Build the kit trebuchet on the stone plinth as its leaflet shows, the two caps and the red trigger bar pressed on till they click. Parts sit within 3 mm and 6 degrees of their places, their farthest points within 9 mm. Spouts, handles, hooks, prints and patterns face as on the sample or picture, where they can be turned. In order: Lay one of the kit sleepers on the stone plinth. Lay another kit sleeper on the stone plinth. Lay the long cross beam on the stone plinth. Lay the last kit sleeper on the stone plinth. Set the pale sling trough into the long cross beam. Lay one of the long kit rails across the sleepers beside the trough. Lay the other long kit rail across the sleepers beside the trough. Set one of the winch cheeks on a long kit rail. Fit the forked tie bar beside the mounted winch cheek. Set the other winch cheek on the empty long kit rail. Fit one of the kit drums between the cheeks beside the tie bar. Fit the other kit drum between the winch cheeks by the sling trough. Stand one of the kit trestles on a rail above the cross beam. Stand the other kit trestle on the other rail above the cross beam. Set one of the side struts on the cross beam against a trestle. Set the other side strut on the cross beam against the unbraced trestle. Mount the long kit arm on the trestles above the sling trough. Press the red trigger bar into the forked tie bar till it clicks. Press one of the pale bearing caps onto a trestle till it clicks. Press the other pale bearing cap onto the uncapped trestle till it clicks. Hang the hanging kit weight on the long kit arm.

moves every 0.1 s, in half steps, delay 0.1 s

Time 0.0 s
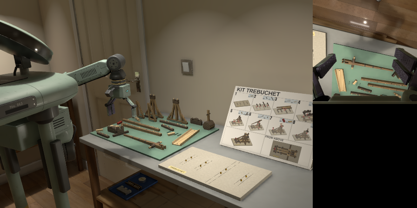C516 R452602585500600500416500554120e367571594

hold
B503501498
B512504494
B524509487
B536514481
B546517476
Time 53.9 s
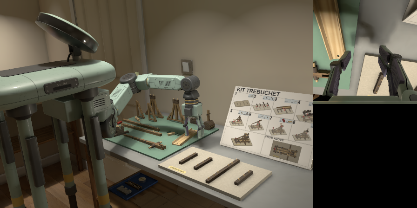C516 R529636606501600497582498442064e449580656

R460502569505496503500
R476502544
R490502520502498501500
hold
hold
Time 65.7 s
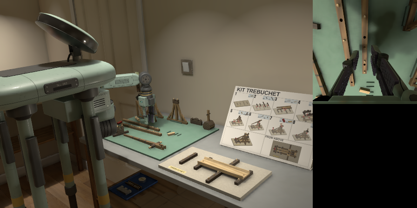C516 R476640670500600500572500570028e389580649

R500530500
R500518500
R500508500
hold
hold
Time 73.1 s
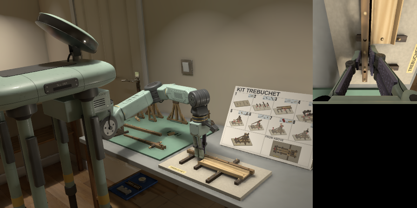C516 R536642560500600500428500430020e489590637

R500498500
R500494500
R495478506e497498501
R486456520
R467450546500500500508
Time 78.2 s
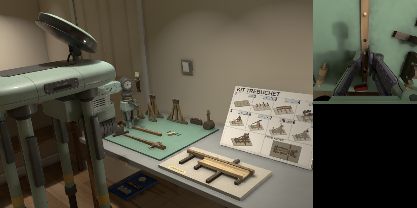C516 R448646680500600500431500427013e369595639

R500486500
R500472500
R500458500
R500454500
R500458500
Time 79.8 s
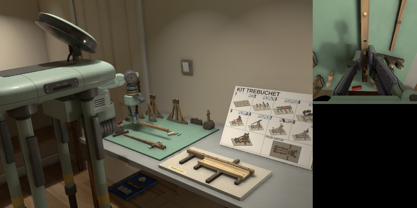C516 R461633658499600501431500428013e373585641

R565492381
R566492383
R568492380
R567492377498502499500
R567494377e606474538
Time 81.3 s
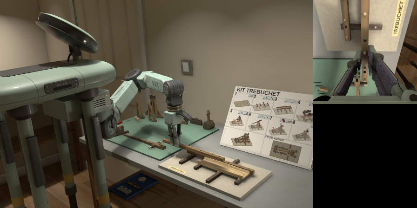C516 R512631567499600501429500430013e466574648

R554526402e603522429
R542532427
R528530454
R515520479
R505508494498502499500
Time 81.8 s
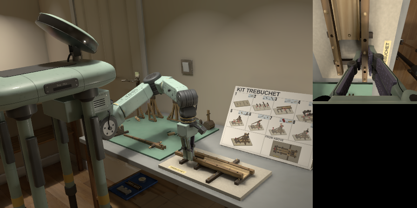C516 R523638547500600501429500430013e491578631

hold
hold
R502500501
hold
R502500501
hold
R502500501
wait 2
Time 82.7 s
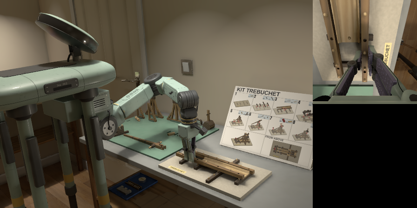C516 R523639547500600500428500431013e491578631

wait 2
R500504500
R500508500500498500500
R500510500
R498508499
R498510499
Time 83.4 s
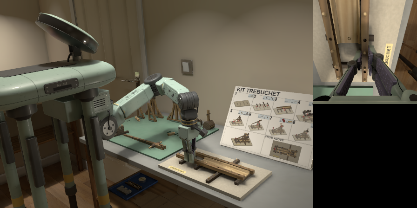C516 R523640547500600500429500430013e491579631

R500512500
R500514500
hold
R502504501
R502500501
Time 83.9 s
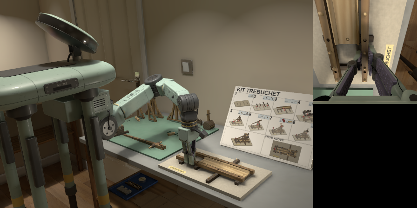C516 R523642547500600500429500430013e491580631

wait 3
R500500500500500500510
R500500500500500500507
hold
hold
R500496500
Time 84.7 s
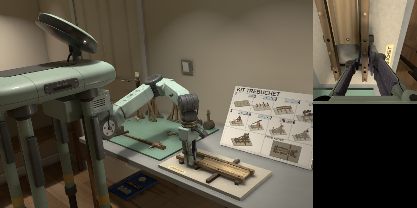C516 R523642547500600500429500430020e491580631

R500492500
R501478507500496500500
R502456519500488500500
R506446541500470500506
R513460567500452500500
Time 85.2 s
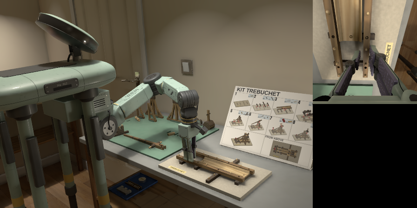C516 R523637549500600500431500427020e489577632

R517478590500438500500
R516492596499432502500e442512551
R516496596499430502500e450530549
R518500597500430500500e447520543
R517500599503432499500
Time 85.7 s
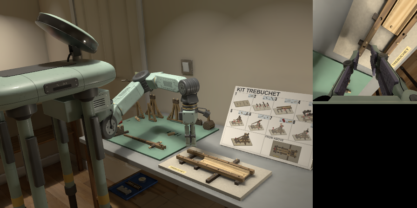C516 R528631573500600499485499401026e471578646

R515500593502434501500
R516500596502432501500
R516500596502432501500
R515498598502432501500
R517498594500434500500
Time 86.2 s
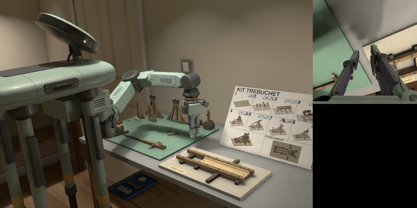C516 R532631598499600499545500411026e458575652

R518500597501432498500
R515500593503434499500
R515500593503432499500e481514511
R518498597500430500500e487530516
R518500597500432500500e490520511
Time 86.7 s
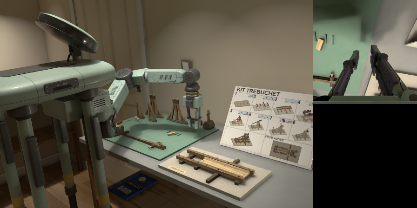C516 R536630624500600499589500455026e451577654

R515500593502434501500
R515500593503434499500
R516500596503432499500
R517500599502432501500
R517500594500432500500
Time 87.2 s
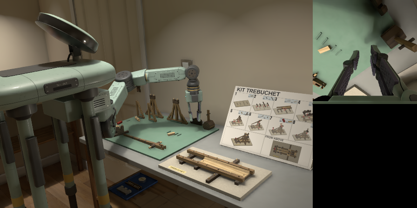C516 R540630649500600499599500516026e451576654

R516504591501434498500
R515506586503440499500
R514506574503448499500
R511506553502462501500
R506504532502476501500
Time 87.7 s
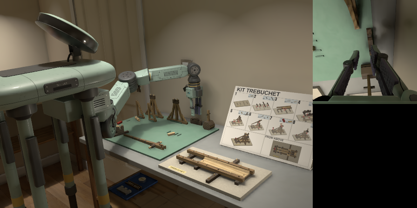C516 R544631671500600499576501565026e456578653

R504502513
R501500503501498498500
hold
R500500500
hold
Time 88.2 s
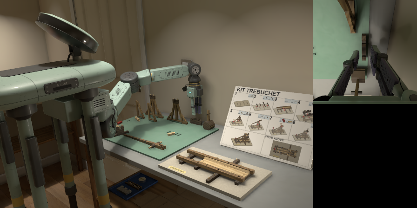C516 R544632674500600500571500570026e457578653

R501502498
R499512497
R499526497
R499544497
R501554498
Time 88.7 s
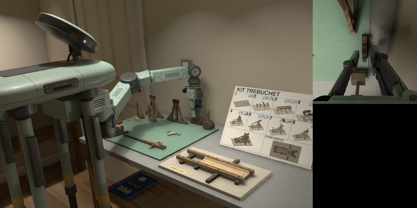C516 R544637674500600500571500570026e456580654

R501548498
R500528500502500501500
R500512500
hold
hold
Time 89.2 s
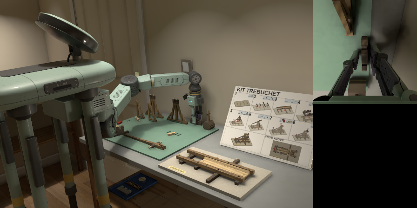C516 R544644674500600500571500570026e456583655

R500500500500500500474
hold
hold
hold
hold
hold
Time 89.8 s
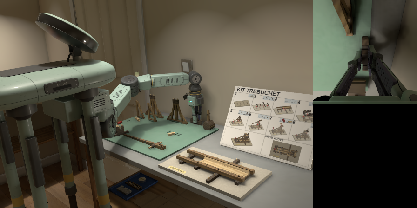C516 R544644674500600500571500570012e456583655

hold
hold
R500498500
R500494500
R500486500
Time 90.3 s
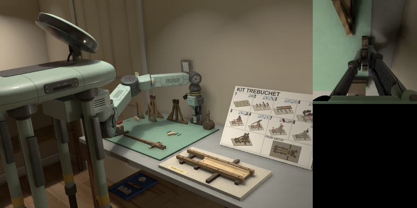C516 R544644674499600500571500570011e456583655

R500472500
R500458500
R500452500
R500458500
R500474500
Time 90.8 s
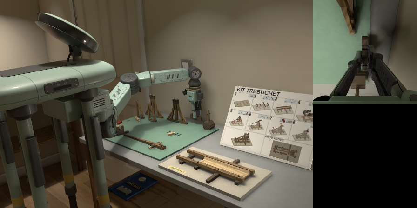C516 R544635674500600501571500570011e456578653

hold
R500500500
hold
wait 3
R497500501
hold
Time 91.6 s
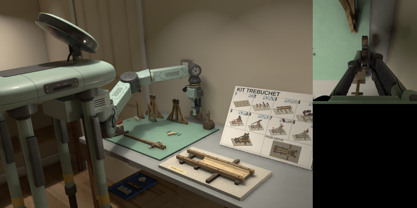C516 R544633674499600500571500570011e456578653

hold
hold
R497494479500516500500
R496486455500536500500
R494482432500554500500
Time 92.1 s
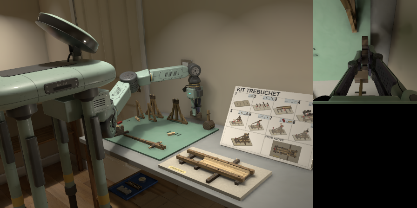C516 R544632669500600501579500561011e455577653

R493484418498566499500
R491490412497570501500e487502504
R491492412499572502500
R492498410499572502500
R492500410499570502500
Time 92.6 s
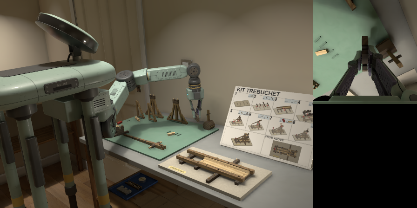C516 R542629646500600501600500501011e452576654

R492500410497572501500
R492498410498574499500
R492500410498572499500
R492500410499570502500
R492500410499572502500
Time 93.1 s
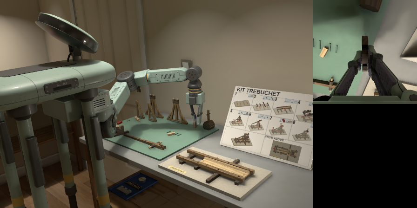C516 R540629625501600500583500445011e453577654

R491500412500572500500
R491500412500572500500e535518493
R492500410499572502500e541518490
R492500410499570502500
R492498410497570501500
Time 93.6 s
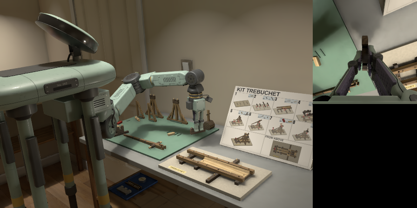C516 R537629599500600501526501403011e464580651

R492498410497572501500
R493500409500574500500
R492500410500572500500
R490500410500572500500
R493506418498566499500
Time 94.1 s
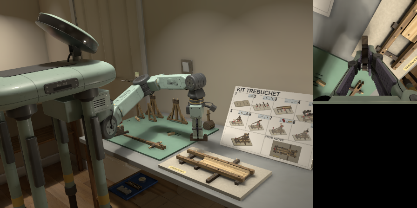C516 R535629578500600501467500406011e475582645

R494514423498562499500
R494522441499548502500
R494524459499534502500
R498514481498516499500
R500504496
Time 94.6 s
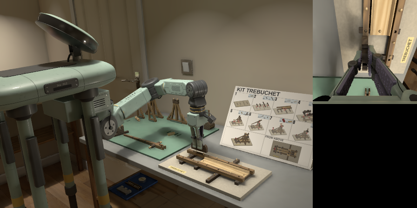C516 R534633561500600500429500430011e487585638

hold
hold
hold
R500504500
R500506500
R500508500
